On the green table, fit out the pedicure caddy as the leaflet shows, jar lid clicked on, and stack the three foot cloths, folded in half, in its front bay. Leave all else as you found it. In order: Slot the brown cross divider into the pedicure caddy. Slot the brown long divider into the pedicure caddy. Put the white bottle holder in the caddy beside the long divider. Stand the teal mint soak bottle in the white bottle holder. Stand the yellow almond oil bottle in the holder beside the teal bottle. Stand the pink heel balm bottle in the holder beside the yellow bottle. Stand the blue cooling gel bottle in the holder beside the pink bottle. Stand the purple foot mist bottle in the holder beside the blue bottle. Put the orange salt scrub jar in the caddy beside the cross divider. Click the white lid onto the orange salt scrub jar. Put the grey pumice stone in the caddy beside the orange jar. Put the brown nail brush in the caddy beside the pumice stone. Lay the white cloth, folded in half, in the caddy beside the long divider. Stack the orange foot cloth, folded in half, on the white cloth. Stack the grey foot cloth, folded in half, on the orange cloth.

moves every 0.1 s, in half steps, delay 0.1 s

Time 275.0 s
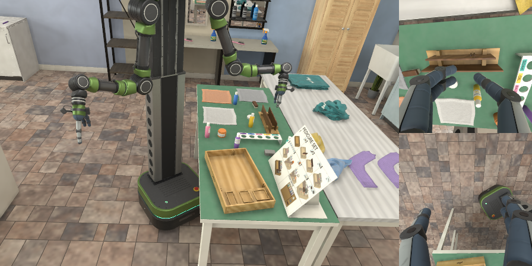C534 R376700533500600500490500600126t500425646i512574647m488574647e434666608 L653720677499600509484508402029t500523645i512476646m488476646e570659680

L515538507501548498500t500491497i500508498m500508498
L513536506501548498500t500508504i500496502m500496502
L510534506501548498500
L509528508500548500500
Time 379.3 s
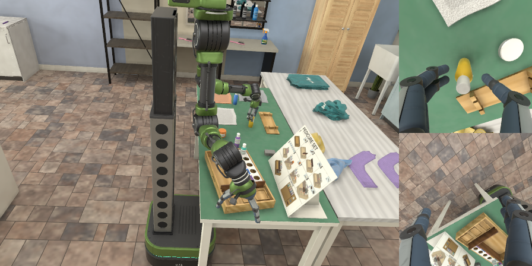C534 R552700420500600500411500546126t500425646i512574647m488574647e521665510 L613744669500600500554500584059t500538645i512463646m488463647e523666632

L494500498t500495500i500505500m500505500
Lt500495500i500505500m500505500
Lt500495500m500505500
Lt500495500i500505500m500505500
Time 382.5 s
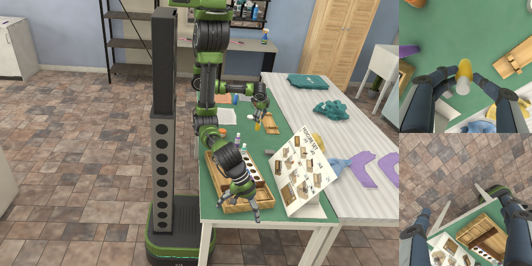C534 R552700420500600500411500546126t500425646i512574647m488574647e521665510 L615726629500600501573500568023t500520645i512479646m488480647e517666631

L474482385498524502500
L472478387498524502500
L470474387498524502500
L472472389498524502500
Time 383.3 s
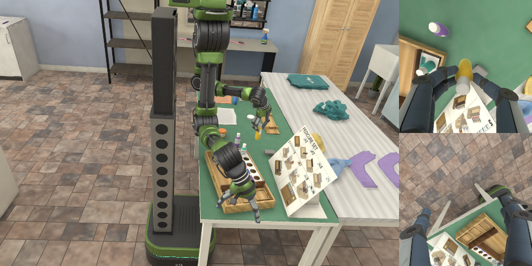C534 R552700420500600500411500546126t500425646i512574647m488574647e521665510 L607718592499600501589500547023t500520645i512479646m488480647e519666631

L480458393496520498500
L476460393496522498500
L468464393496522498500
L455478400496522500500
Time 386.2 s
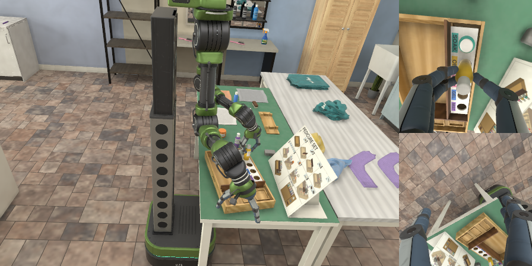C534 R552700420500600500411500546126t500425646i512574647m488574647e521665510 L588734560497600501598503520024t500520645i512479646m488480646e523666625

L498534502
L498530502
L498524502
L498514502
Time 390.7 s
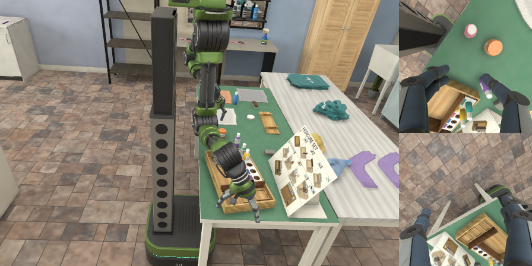C534 R552700420500600500411500546126t500425646i512574647m488574647e521665510 L544720613502600501580498560059t500539645i512463646m488462647e503648683

L455550586498484504500
L468566567500488502500
L481576543
L489578520
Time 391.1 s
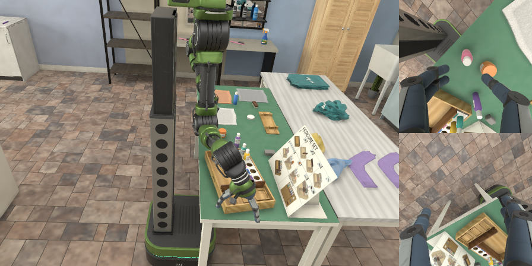C534 R552699420500600500411500546126t500425646i512574647m488574647e521665510 L536726627501600500574500568059t500539645i512463646m488462647e506640694

L494572506
L498564500
L498554500
L500542500
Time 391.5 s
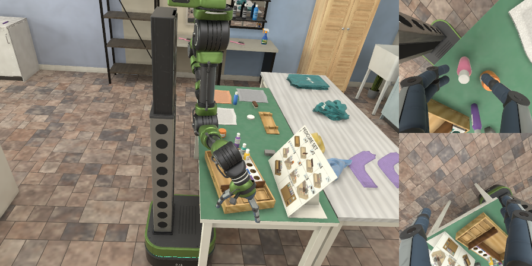C534 R552700420500600500411500546126t500425646i512574647m488574647e521665510 L535738630500600500573500569059t500539645i512463646m488462647e508642692

L498528500
L498514502
hold
hold
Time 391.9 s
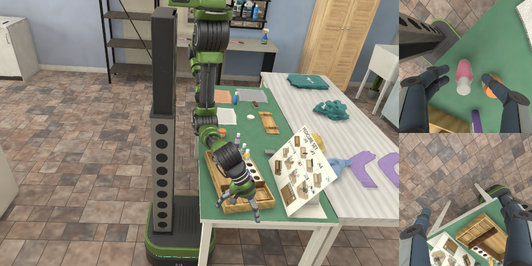C534 R552700420500600500411500546126t500425646i512574647m488574647e521665510 L534744630500600500573500569059t500539645i512463646m488462647e509644690

L500500500
hold
hold
hold
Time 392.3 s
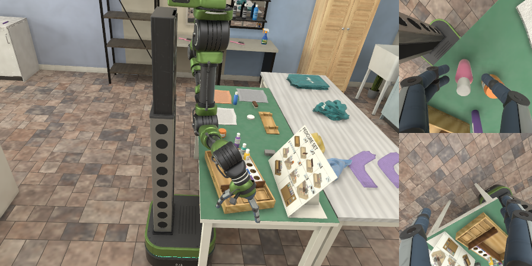C534 R552700420500600500411500546126t500425646i512574647m488574647e521665510 L535744630500600500573500569059t500539645i512463646m488462647e509644690

Lt500495500i500505500m500505500
L500500498
L500500496t500495500m500505500
L500500496t500495500i500505500m500505500
L500500496t500495500i500505500m500505500
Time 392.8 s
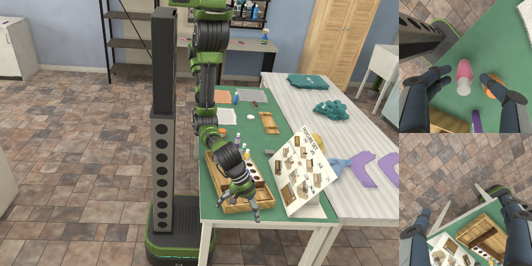C534 R552700420500600500411500546126t500425646i512574647m488574647e521665510 L535744630500600500573500569051t500534646i512467646m488467647e508644690

Lt500495500i500505500m500505500
Lt500495500i500505500m500505500
Lt500495500i500505500m500505500
Lt500495500i500505500m500505500
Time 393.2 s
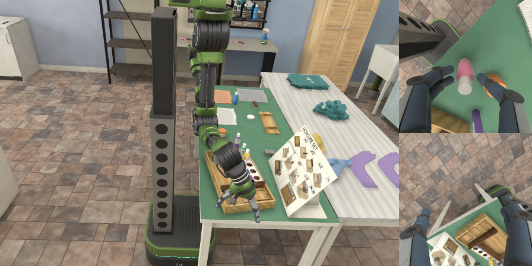C534 R552700420500600500411500546126t500425646i512574647m488574647e521665510 L535744629500600500573500569040t500529646i512472646m488472647e509644690

Lt500495500i500505500m500505500
Lt500495500i500505500m500505500
Lt500495500i500505500m500505500
Lt500495500i500505500m500505500
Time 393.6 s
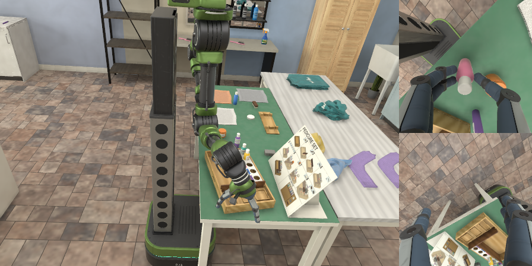C534 R552700420500600500411500546126t500425646i512574647m488574647e521665510 L535744629500600500573500569029t500523646i512477646m488477647e509644690

Lt500500499i500499500m500502500
Lt500495498i500503499m500504499
Lt500490496i500507497m500507497
Lt500488496i500509497m500508497
Lt500491497i500507498m500507497
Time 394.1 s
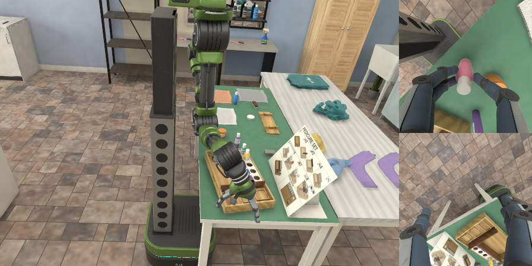C534 R552700420500600500411500546126t500425646i512574647m488574647e521665510 L535744629500600500573500569024t500521645i512479646m488480647e509644690

Lm500507498
hold
hold
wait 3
L500482500
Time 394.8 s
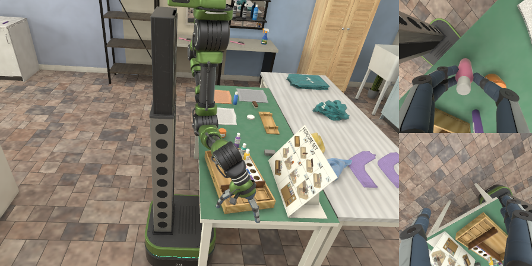C534 R552700420500600500411500546126t500425646i512574647m488574647e521665510 L535744629500600500573500569024t500521645i512479646m488480646e509644690

L500464496
L505446484500502500500t500491498i500508498m500508498
L511438468500504500500t500491497
L522440441500508500500t500489496i500509497m500509497
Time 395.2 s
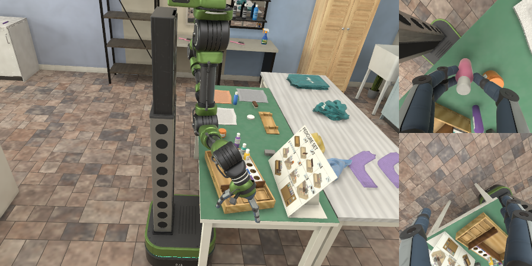C534 R552699420500600500411500546126t500425646i512574647m488574647e521665510 L535738628500600500573500568024t500521645i512479646m488480647e508643691

L531446419500512500500t500488496i500510497m500510497
L539456403500514500500
L544464394500516498500
L546470392500516500500
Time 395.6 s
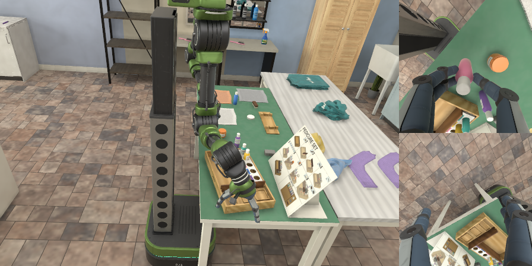C534 R552699420500600500411500546126t500425646i512574647m488574647e521665510 L540730615500600500577500564024t500520645i512479646m488480647e505647685

L550476392500518500500
L552476392500518500500
L554476394498520498500
L556472394500520498500
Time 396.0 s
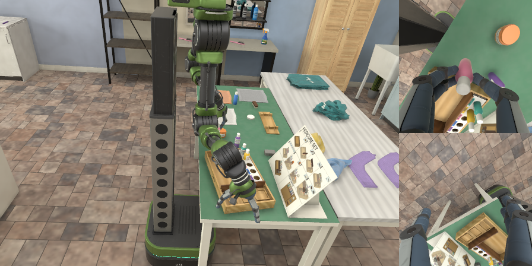C534 R552700420500600500411500546126t500425646i512574647m488574647e521665510 L548726598500600500583500556024t500520645i512479646m488480647e506656670

L557468398500520498500
L559464398500518500500
L559460400500518500500
L559458400500518500500
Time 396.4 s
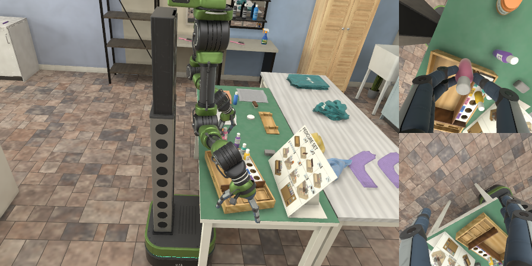C534 R552700420500600500411500546126t500425646i512574647m488574647e521665510 L557721581500600500589500546024t500520645i512479646m488480647e510662655

L559458402498520500500
L557456402498520500500
L557458402496518500500
L559460402496518498500
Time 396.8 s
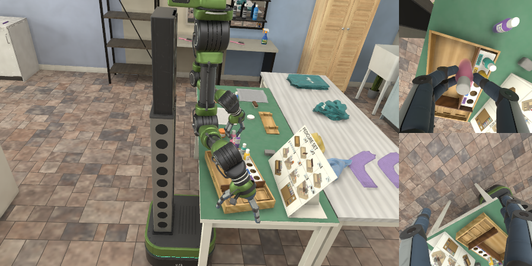C534 R552700420500600500411500546126t500425646i512574647m488574647e521665510 L567715565499600500593501537024t500520645i512479646m488480647e515665639

L563466406496518498500
L573478415496518500500
L582494429498518500500
L583518457500516502500
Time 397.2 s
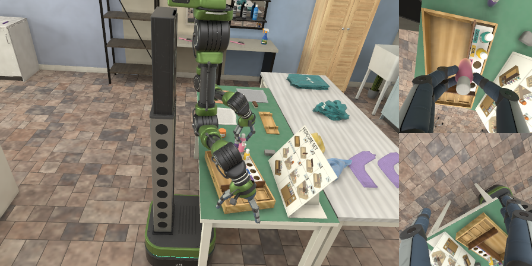C534 R552700420500600500411500546126t500425646i512574647m488574647e521665510 L578710550499600499596501527024t500520645i512479646m488480647e522666624

L575540483502514502500
L556558502
L534568511
L514568510
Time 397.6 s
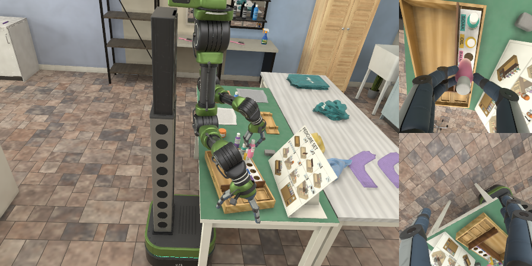C534 R552700420500600500411500546126t500425646i512574647m488574647e521665511 L589717546498600500598502520024t500520645i512479646m488480647e528664616

L504562506
L500552504
L498540502
L498526502
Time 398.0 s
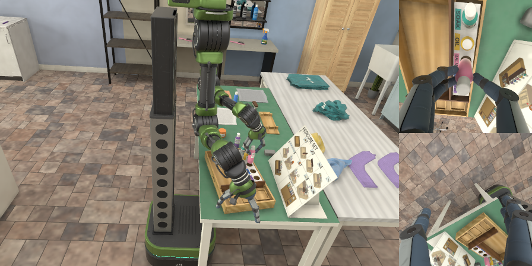C534 R552700420500600500411500546126t500425646i512574647m488574647e521665511 L591727547498600500598502520024t500520645i512479646m488480647e528664616

hold
hold
hold
hold
hold
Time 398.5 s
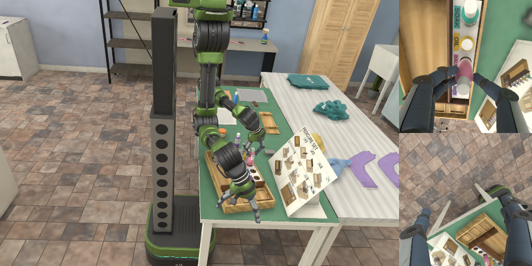C534 R552700420500600500411500546126t500425646i512574647m488574647e521665510 L591729547498600500598502520024t500520645i512479646m488480647e528664616

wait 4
L498500504
L500504506500502502500
L500508506
L500510504t500489497m500511496
L498510502
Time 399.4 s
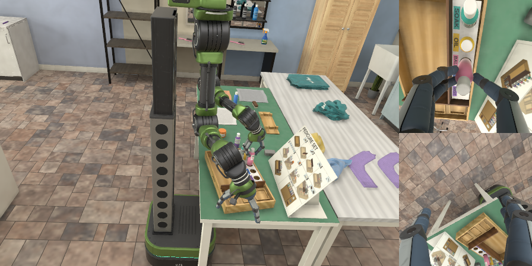C534 R552700420500600500411500546126t500425646i512574647m488574647e521665510 L591730547497600500598503520024t500520645i512479646m488480647e528664616

L498512502
L496514502
L498520502
L498526502
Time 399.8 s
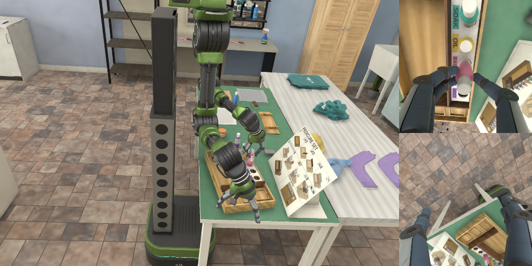C534 R552700420500600500411500546126t500425646i512574647m488574647e521665510 L591732547497600500598503519024t500521645i512480646m488480646e529664616

L498530502
L498532502
L498532502
L498528502
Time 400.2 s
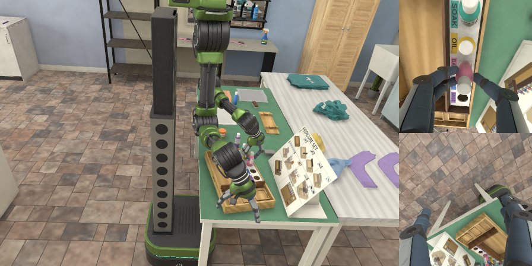C534 R552700420500600500411500546126t500425646i512574647m488574647e521665510 L591737547497600500598503519024t500521645i512480646m488480646e529664615

L498524502
hold
L496508502
hold
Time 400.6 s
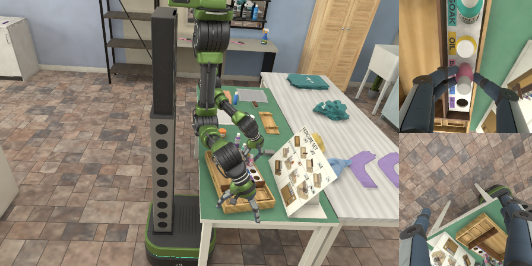C534 R552700420500600500411500546126t500425646i512574647m488574647e521665510 L591741547497600500598503519024t500521645i512480646m488480646e530664614

hold
L498498502
hold
Lt500494498i500505498m500505498
Lt500499500i500501500m500501500
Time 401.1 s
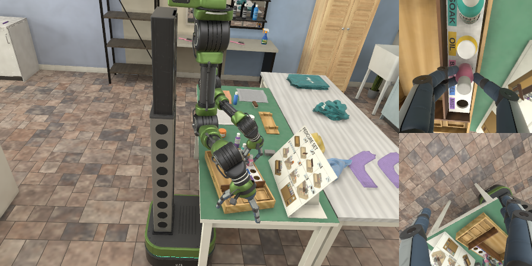C534 R552700420500600500411500546126t500425646i512574647m488574647e521665511 L591741547497600500598503519024t500521645i512479646m488480646e530664614

Lt500502500i500498500m500498500
Lt500503500i500497500m500497500
Lt500504500i500496500m500496500
Lt500507500i500493500m500493500
hold
Li500496500
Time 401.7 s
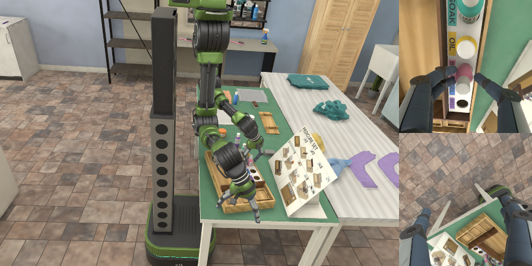C534 R552700420500600500411500546126t500425646i512574647m488574647e521665510 L591741547497600500598503519033t500526645i512475646m488475647e530664614

hold
hold
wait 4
L498482502t500509500i500492500m500492500
L498464502i500491500m500491500
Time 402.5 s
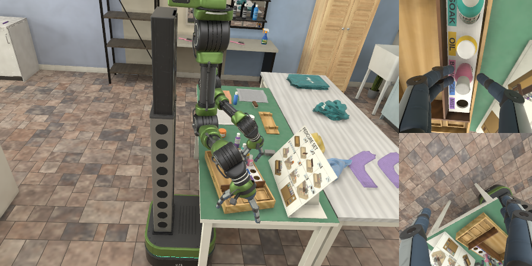C534 R552700420500600500411500546126t500425646i512574647m488574647e521665510 L591741547497600500598503519042t500530645i512471646m488471647e530664614

L498442502t500508500
L500426506500498500500
L509414522500494500500m500498500
L522412543502488500500
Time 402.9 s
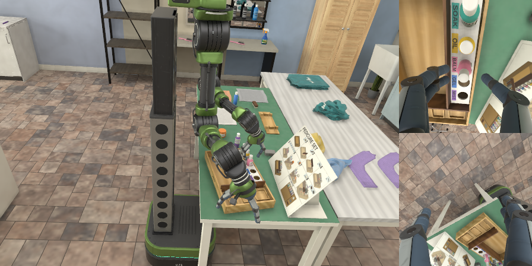C534 R552700420500600500411500546126t500425646i512574647m488574647e521665510 L591732548497600500598503520059t500538645i512463646m488463647e529664616

L536422571502482500500
L547436594502476500500
L552452610502472500500
L552466620502472500500
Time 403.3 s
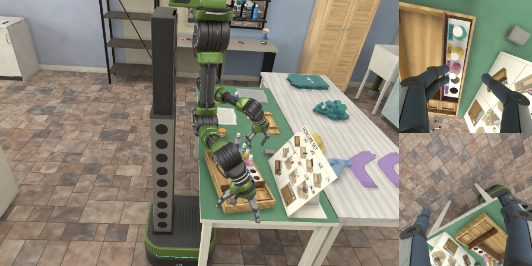C534 R552700420500600500411500546126t500425646i512574647m488574647e521665510 L597720558497600500596503529059t500539645i512463646m488462647e527665620

L552480624502472498500
L550492626502472498500
L546502628502472498500
L544510629502472498500
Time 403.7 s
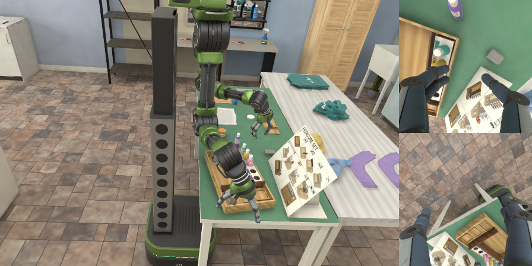C534 R552700420500600500411500546126t500425646i512574647m488574647e521665510 L606717578497600500590503544059t500539645i512463646m488462647e525666625

L541518631502472498500
L537522631502474496500
L533524633502474496500
L529526633502474498500
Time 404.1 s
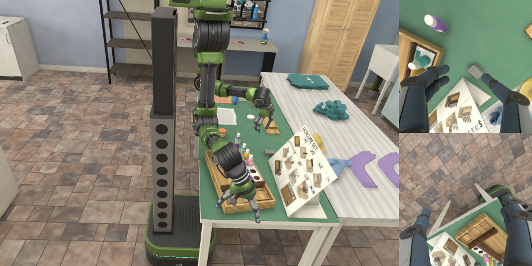C534 R552700420500600500411500546126t500425646i512574647m488574647e521665510 L613720598498600500582502557059t500539645i512463646m488462647e523666628

L523524635502474498500
L519522635502474498500
L515520636502474498500
L513516636502474498500
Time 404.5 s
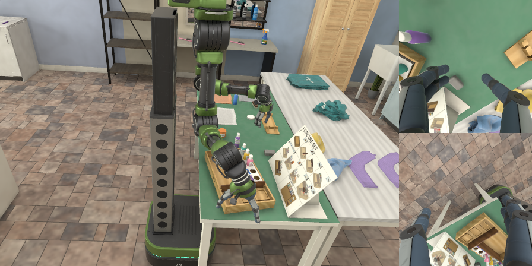C534 R552700420500600500411500546126t500425646i512574647m488574647e521665510 L617724620499600500573501568059t500539645i512463646m488462647e521666630

L509514636502474500500
L505510638502474500500
L503506638502474500500
L499502638502474500500
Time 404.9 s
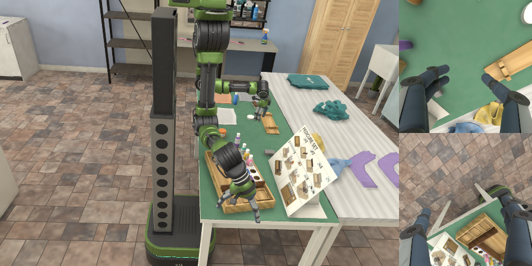C534 R552700420500600500411500546126t500425646i512574647m488574647e521665510 L618726641499600500562501578059t500539645i512463646m488462647e522666630

L497498638502474500500
L493496638502474500500
L491492638502476500500
L491488638502476500500
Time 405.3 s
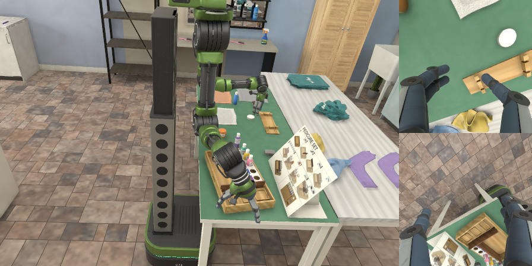C534 R552700420500600500411500546126t500425646i512574647m488574647e521665510 L618726663498600499550501586059t500539645i512463646m488462647e525666631

L489484636502478500500
L487482637502478500500
L483478637502478500500
L481478637502480500500
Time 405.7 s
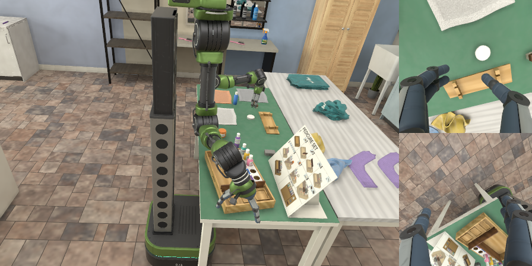C534 R552700420500600500411500546126t500425646i512574647m488574647e521665510 L617724685498600499539501592059t500539645i512463646m488462647e530665635

L479476635502480500500
L475478633502482500500
L473478633502482500500
L467482633502482498500
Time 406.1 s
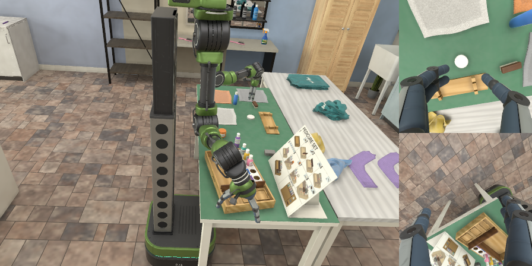C534 R552700420500600500411500546126t500425646i512574647m488574647e521665510 L614721706499600499529501596059t500539645i512463646m488462647e537664641

L461486631502482498500
L456492630502482500500
L450500628502484500500
L446512624502484500500
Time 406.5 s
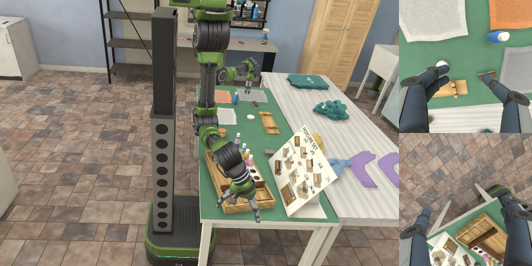C534 R552700420500600500411500546126t500425646i512574647m488574647e521665510 L608719727499600500519501598059t500539645i512463646m488462647e541661650

L440524614502484498500
L439536600502486498500
L445552576500488498500
L456564554500492500500
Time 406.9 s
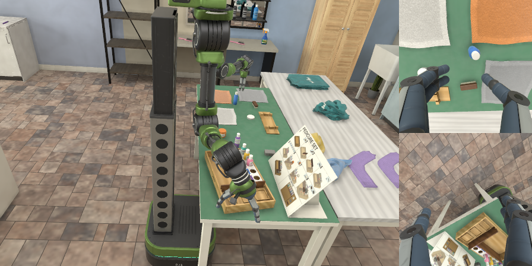C534 R552699420500600500411500546126t500425646i512574647m488574647e521665510 L599723745500600500511500599059t500539645i512463646m488462647e544658660

L471572531
L484574515
L494568504
L498562498
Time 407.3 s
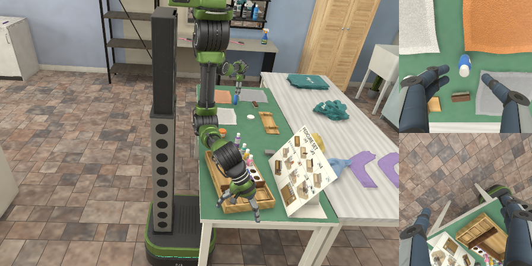C534 R552699420500600500411500546126t500425646i512574647m488574647e521665510 L595733751500600499509501600059t500539645i512463646m488462647e545655666

L498552498
L498540498
L498526498
L498512500
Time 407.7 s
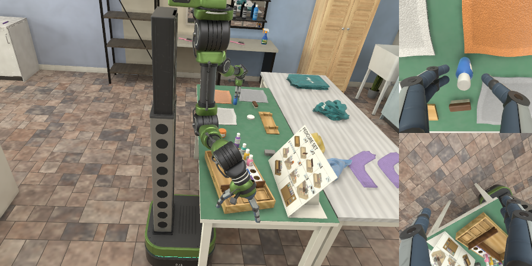C534 R552699420500600500411500546126t500425646i512574647m488574647e521665510 L595743751500600499508501600059t500539645i512463646m488462647e547653669

hold
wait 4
L498498498
L498498496
hold
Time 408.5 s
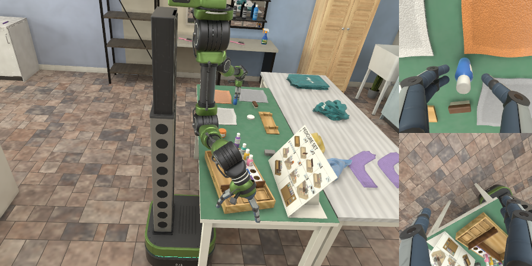C534 R552699420500600500411500546126t500425646i512574647m488574647e521665510 L595744751500600500509500600059t500539645i512463646m488462647e547653670

hold
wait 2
L496498500500498498500t500495500i500505500m500505500
hold
L494496498t500495500i500505500m500505500
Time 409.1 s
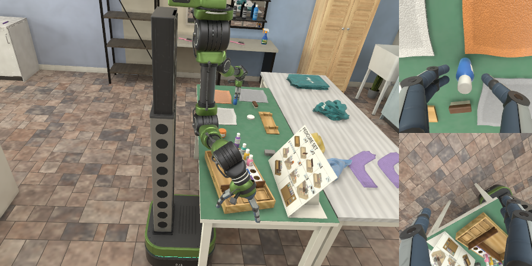C534 R552699420500600500411500546126t500425646i512574647m488574647e521665510 L595744750500600500508500600058t500538645i512463646m488463647e547653669

Lt500495500i500505500m500505500
Lt500495500i500505500m500505500
L496498500502500500500t500495500i500505500m500505500
L498498500t500495500i500505500m500505500
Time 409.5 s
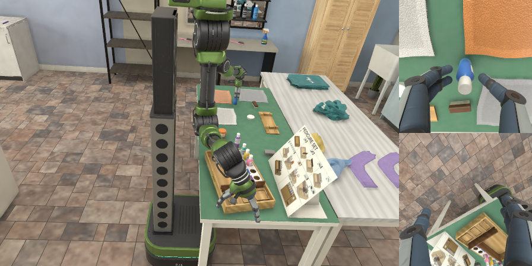C534 R552699420500600500411500546126t500425646i512574647m488574647e521665510 L594744750500600500508500600046t500532646i512469647m488469647e546653669

Lt500495500i500505500m500505500
Lt500495500i500505500m500505500
Lt500495500i500505500m500505500
Lt500495500i500505500m500505500
